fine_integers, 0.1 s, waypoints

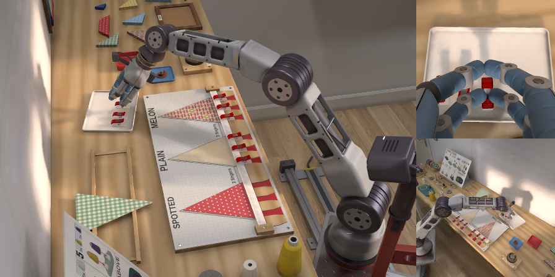R 1075 -45 60, 54 21 -82, 37 -93 1, 0, tips 18 -8 146, 18 5 146, -18 11 147, -18 -7 147. Base. Camera 364 1131 1074, 25 -71 -66, -94 -34 1
107490,-4452,5964,-28418,-5486,-9041,0,1842,-762,14593,1842,522,14627,-1842,1075,14702,-1842,-701,14716,0,0,0

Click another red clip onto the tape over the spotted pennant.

105460,-3756,7471,-28413,-5501,-9045,0,1842,-550,14513,1842,150,14472,-1842,552,14486,-1842,-192,14485,6,6,5
